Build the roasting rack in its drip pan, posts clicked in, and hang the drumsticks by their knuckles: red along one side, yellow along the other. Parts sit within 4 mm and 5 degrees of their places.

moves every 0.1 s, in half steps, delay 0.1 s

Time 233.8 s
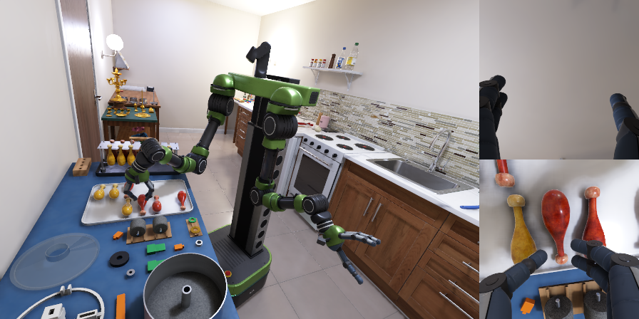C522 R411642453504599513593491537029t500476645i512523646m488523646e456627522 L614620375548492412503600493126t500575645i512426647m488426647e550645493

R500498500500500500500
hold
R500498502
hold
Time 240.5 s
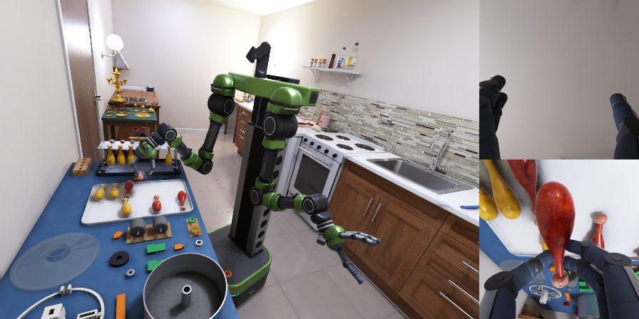C522 R402628477493590457593522530010t500486643i512515646m488510646e462641552 L614620375547492412504600493126t500575645i512426647m488426647e550645493

R468440584449504507500
R466434588449506507500
R464430592450506505500
R459424598450506503500
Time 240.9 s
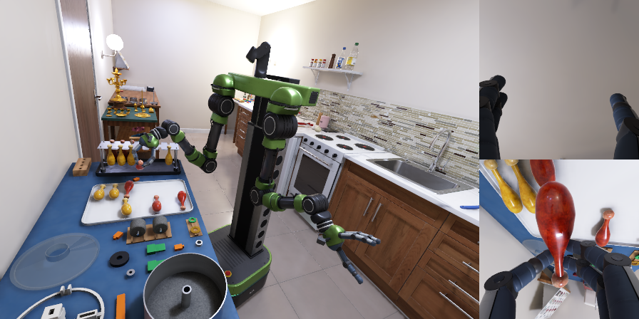C522 R397618490488574434593532520010t500486643i512515646m488510646e468644564 L614620375547492412504600493126t500575645i512426647m488426647e550645493

R457420605450506501500
R454418611452504501500t500518492i500481491
R456418617454504501500
R458422621458504501500
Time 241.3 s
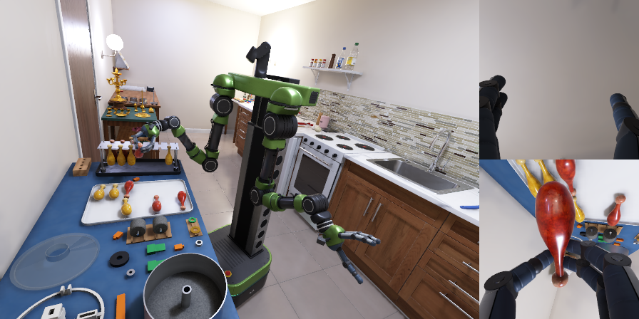C522 R390605506486553417593537508010t500486643i512515646m488510646e470645570 L614620375547492412504600493126t500575645i512426647m488426647e550645493

R462426626460504501500
R463432628464504500500
R465440632468504498500
R465450636470504496500
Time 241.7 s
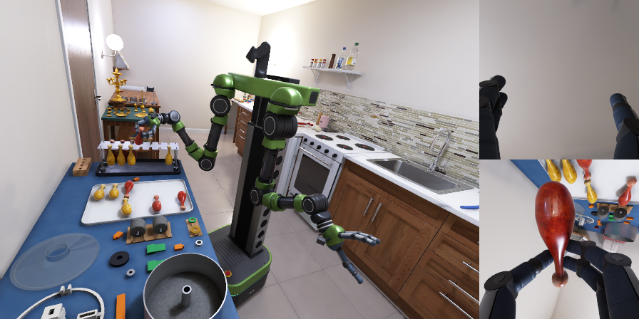C522 R383594525484534407593537498010t500486643i512515646m488510646e467645573 L614620375547492412504600493126t500575645i512426647m488426647e550645493

R465462640472504492500
R464476642475504488500
R462492642477504484500
R461514640479502483500
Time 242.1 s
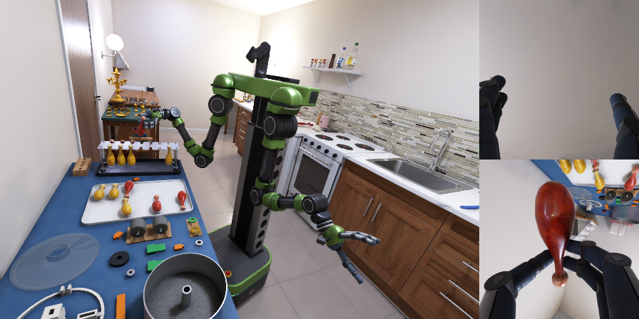C522 R377588547483521404594532490010t500486643i512515646m488510646e461643579 L614620375547492412504600493126t500575645i512426647m488426647e550645493

R457536633481500481500
R456562623483498479500
R455586605483498479500
R458606585483496479500
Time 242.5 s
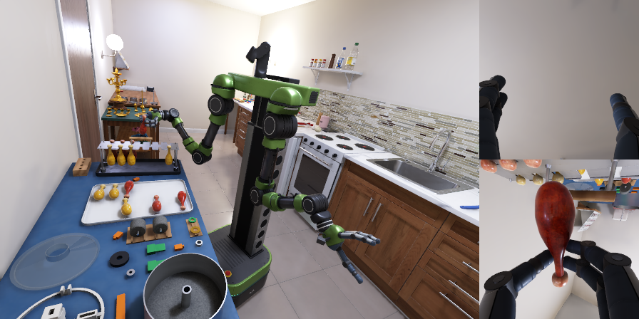C522 R370594568485512402597520488009t500486643i512515646m488510646e456642586 L614620375547492412504600493126t500575645i512426647m488426647e550645493

R464622564483496479500t500517493m500482491
R469632542483496481500
R479634521485496483500
R490628497489496485500
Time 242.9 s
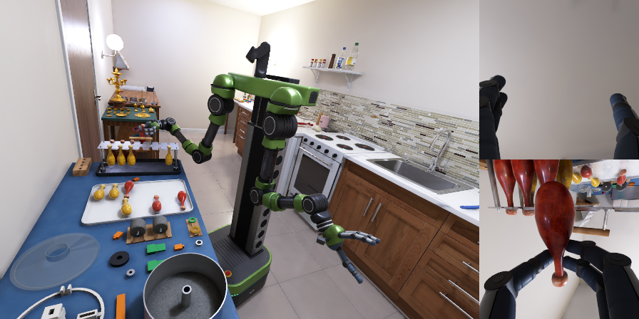C522 R364613578489504401599508489010t500485644i512515646m488509646e456641588 L614620376547492412504600493126t500575645i512426647m488426647e550645493

R501604478493496487500
R510568465497498492500
R512534465
R510514475
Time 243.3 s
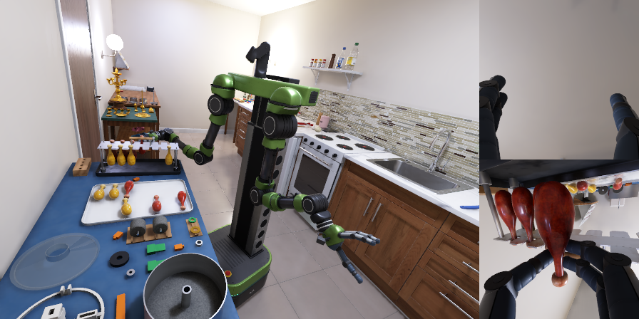C522 R363629575491500400600501491010t500485644i512515646m488509646e459642585 L614620376547492412504600493126t500575645i512426647m488426647e550645493

hold
hold
R502498500
hold
hold
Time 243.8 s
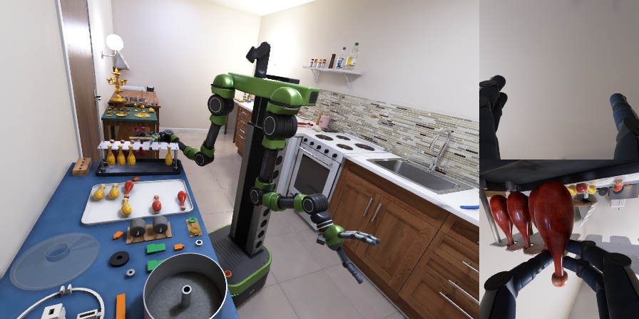C522 R364630572491500400600500491010t500485644i512515646m488509646e461643584 L614620375548492412504600493126t500575645i512426647m488426647e550645493

hold
R504498498
hold
R504498498
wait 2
R509498485
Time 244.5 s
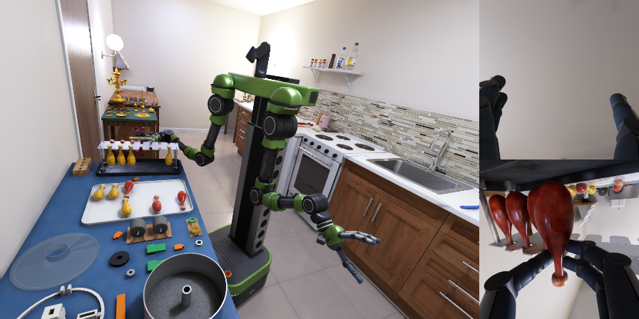C522 R364630572491500400600500491010t500485644i512515646m488509646e461643583 L614620375548492412504600493126t500575645i512426647m488426647e550645493

R516498469502500502500
R521498455
R521498451
R519502455
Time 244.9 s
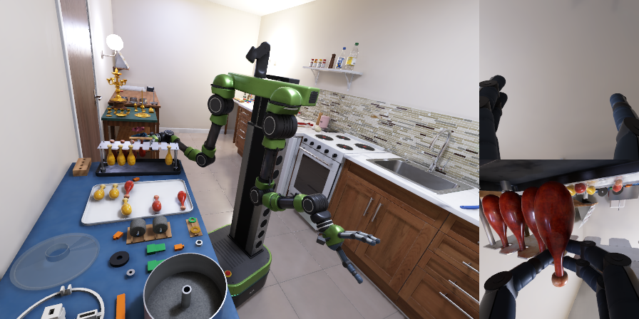C522 R366630568491501400600501491010t500485644i512515646m488509646e464644581 L614620376548492412504600493126t500575645i512426647m488426647e550645493

R517504461
R512504475
R507502486
hold
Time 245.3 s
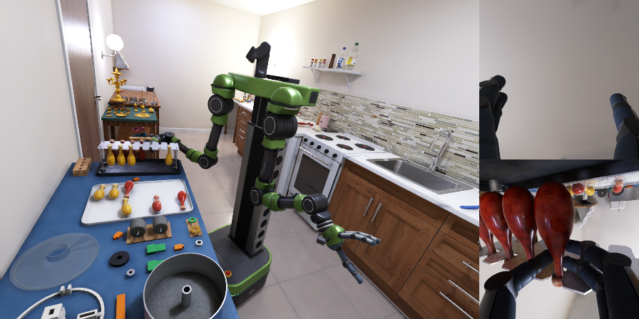C522 R369630562490501400600501490010t500485644i512515646m488509646e468644578 L614620375548492412504600493126t500575645i512426647m488426647e550645493

hold
hold
Rt500513495i500485493m500486493
Rt500504499i500495498m500495498
Rt500499500i500501500m500501500
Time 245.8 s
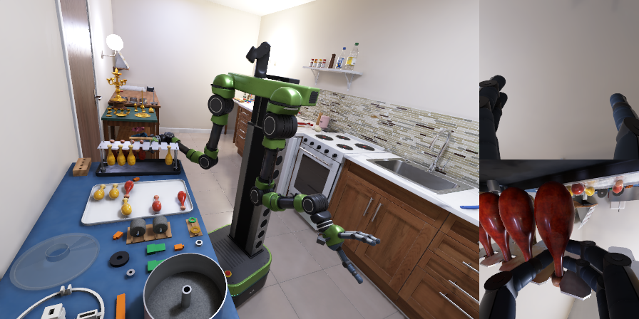C522 R369631561490501400600501491010t500485644i512515646m488509646e468645578 L614620375548492412504600493126t500575645i512426647m488426647e550645493

Rt500498500i500502500m500502500
Rt500498500i500503500m500503500
Rt500497500i500504500m500504500
Rt500494500i500505500m500511500
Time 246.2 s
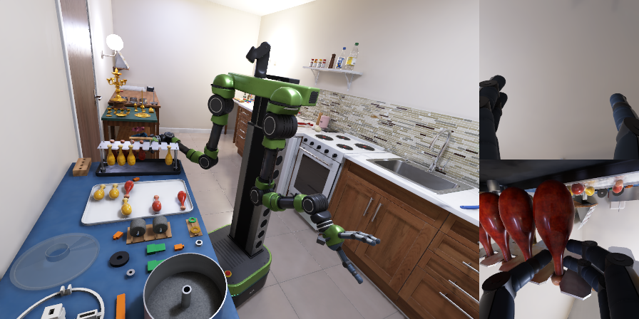C522 R369631561490501400600501491015t500482644i512517646m488512646e468645578 L614620375548492412504600493126t500575645i512426647m488426647e550645493

Rt500495501
hold
Ri500502501
R502500504
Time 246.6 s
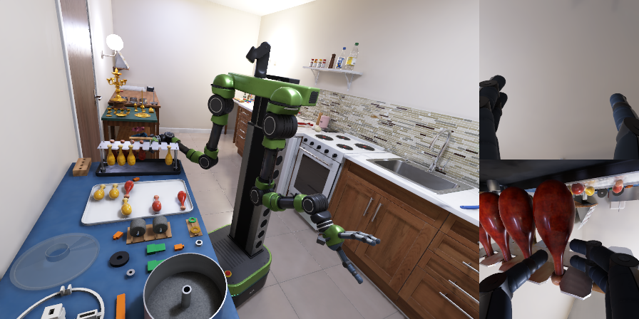C522 R369631561490501400600501491028t500477645i512522646m488521646e468645578 L614620375548492412504600493126t500575645i512426647m488426647e550645493

R500498524
R501498548
R497492572
R495482582502498500500m500500501
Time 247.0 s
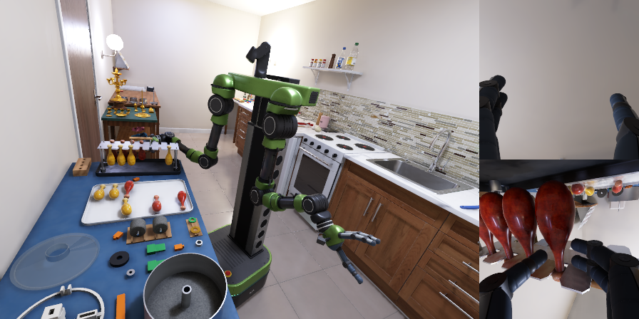C522 R369630564491501400600502491029t500476645i512523647m488523646e467644579 L614620375547492412504600493126t500575645i512426647m488426647e550645493

R501446574508494503500
R514410555514490503500
R533382520520486501500
R549376487524484502500
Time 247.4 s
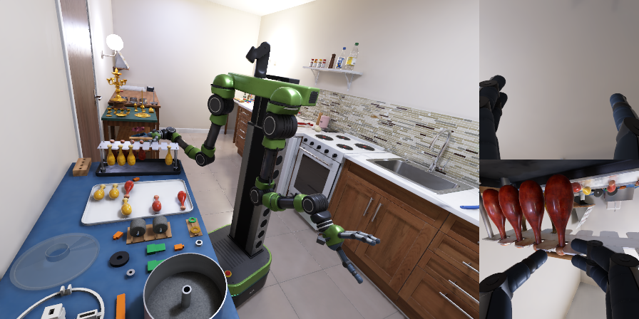C522 R369624575493504400600502493029t500476645i512523647m488523647e461643585 L614620376547492412504600493126t500575645i512426647m488426647e550645493

R563386450526484502500
R571406423526484502500
R577428399526484502500
R578448385524484502500
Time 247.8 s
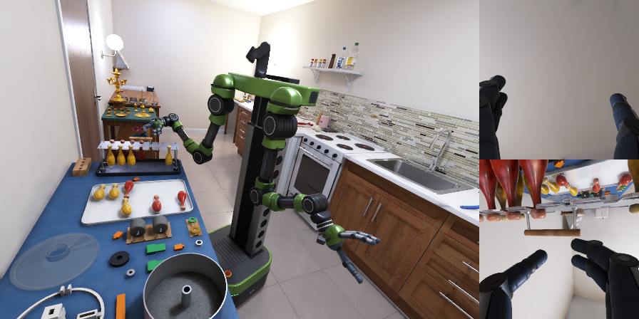C522 R377606570501518402600504501029t500476645i512523647m488523647e457642587 L614620376548492412504600493126t500575645i512426647m488426647e550645493

R576466377522484503500
R573482373520484505500
R567494368518486505500
R561504364518486507500
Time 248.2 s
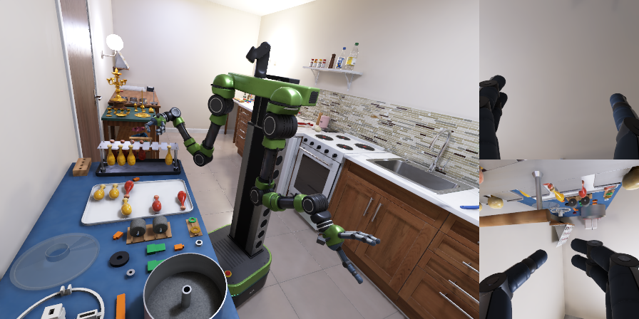C522 R389600551508531405599504510029t500476645i512523647m488523647e459643582 L614620375548492412504600493126t500575645i512426647m488426647e550645493

R553514363520488507500
R547524363519490509500
R539534362521492511500
R537544364525494512500
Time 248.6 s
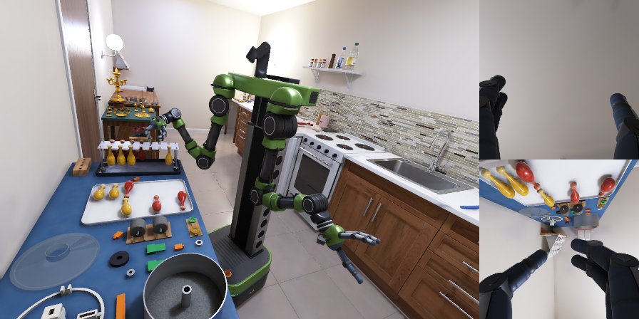C522 R398602529514541410598506518029t500476645i512523647m488523647e465644575 L614620375548492412504600493126t500575645i512426647m488426647e550645493

R533554366531496516500
R531562372535496518500
R528568386539496521500
R521572403543498521500
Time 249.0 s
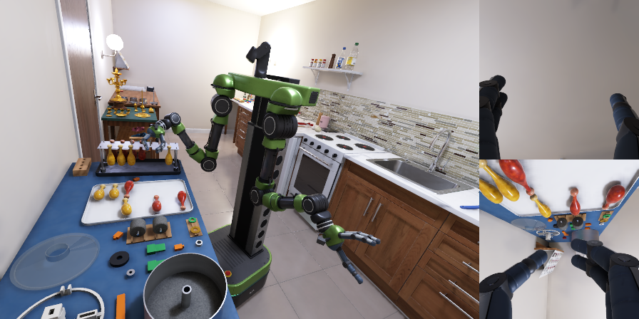C522 R403610508513556418597511522029t500476645i512523647m488523647e470645571 L614620375548492412504600493126t500575645i512426647m488426647e550645493

R511572423547500519500
R500568438549502517500
R487562451549504515500
R477558460549504513500
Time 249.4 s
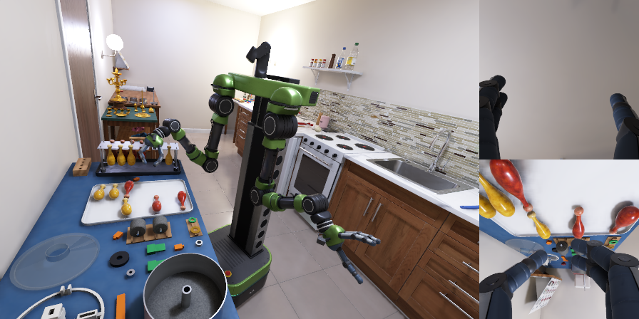C522 R405622494507575434595515526029t500476645i512523647m488523647e469645567 L614620375548492412504600493126t500575645i512426647m488426647e550645493

R466552466549504511500
R460548467551504509500
R454542467552502507500
R450538467552502505500
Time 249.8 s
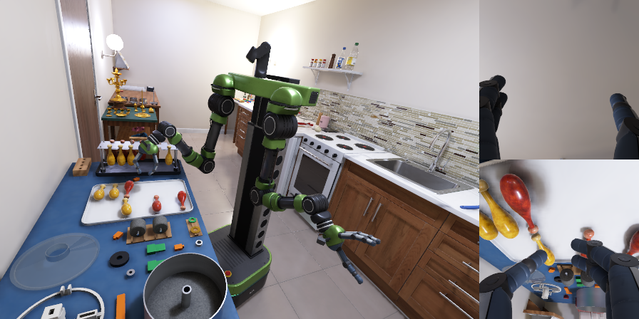C522 R400632488500590457595513528029t500476645i512523647m488523647e463643559 L614620375548492412504600493126t500575645i512426647m488426647e550645493

R446534466550502503500
R446530466550500503500
R448526468548500503500
R454522473544500503500
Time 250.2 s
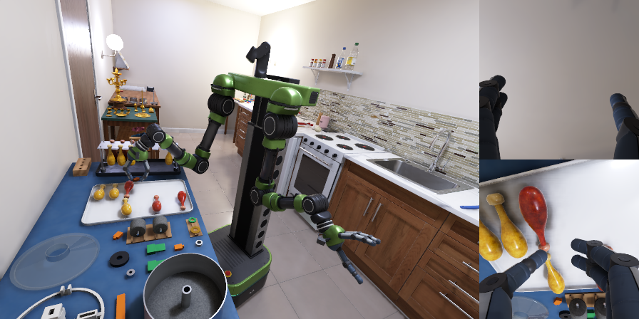C522 R392638483498599484595507530029t500476645i512523647m488523647e455638547 L614620375547492412504600493126t500575645i512426647m488426647e550645493

R463518479536500502500
R471514486526500502500
R482508493516500501500
hold
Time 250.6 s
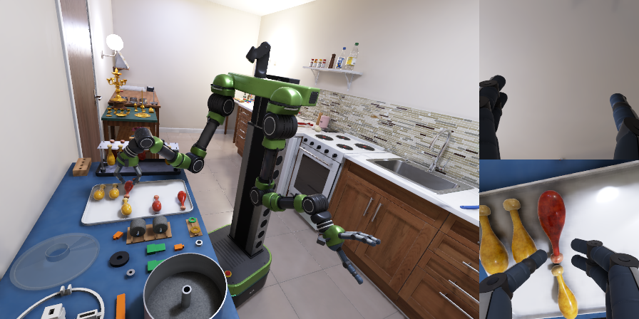C522 R385642480497600506595501531029t500476645i512523647m488523647e449633538 L614620375547492412504600493126t500575645i512426647m488426647e550645493

hold
hold
R500500502
hold
R500510502500502504500t500502499i500497499m500497499
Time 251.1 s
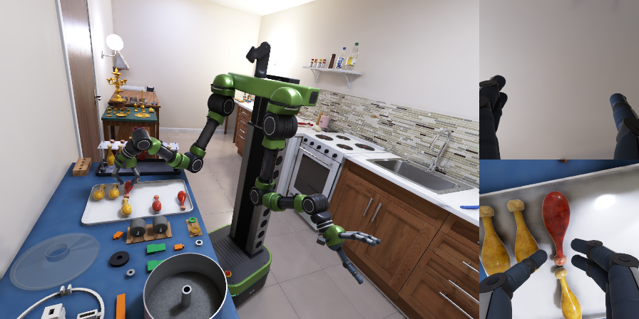C522 R384642479497599510595500531029t500476645i512523647m488523647e449632536 L614620375548492412504600493126t500575645i512426647m488426647e550645493

R502524504497502508500t500508498i500493498m500492498
R504542504497502512500t500503499i500497499m500497499
R504552506495502514500t500508498i500493498m500493498
R502556506495502512500t500497502i500502501m500503501
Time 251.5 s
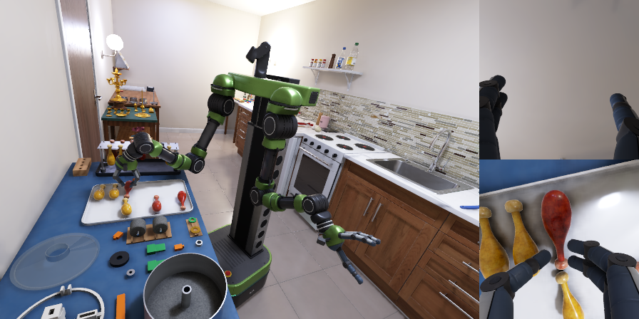C522 R384646480493599509595504530020t500481644i512519646m488518646e451634538 L614620375548492412504600493126t500575645i512426647m488426647e550645493

R500550506t500496502
R498538504
hold
hold
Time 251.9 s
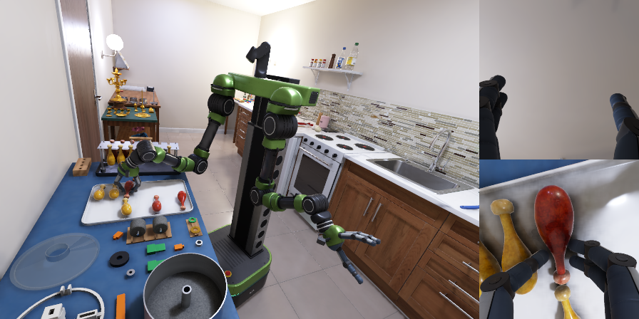C522 R384654480489599507595508529024t500478646i512520646m488520647e455637542 L614620375548492412504600493126t500575645i512426647m488426647e550645493

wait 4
R500500502
hold
hold
R500498504t500505500i500495500m500495500
hold
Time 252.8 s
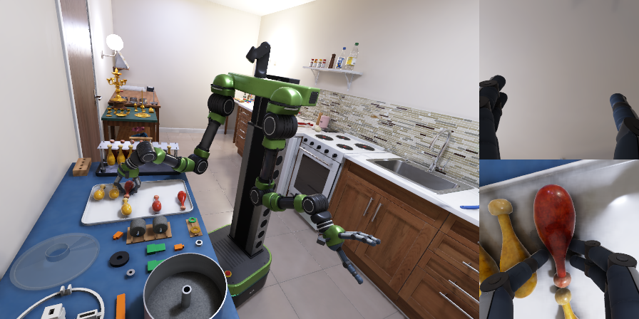C522 R384655480489599507595509530025t500478646i512520646m488520647e455637543 L614620375548492412504600493126t500575645i512426647m488426647e550645493

Rt500505500i500495500m500495500
R500498502t500501500i500499500m500495500
Rm500495500
Rm500495500
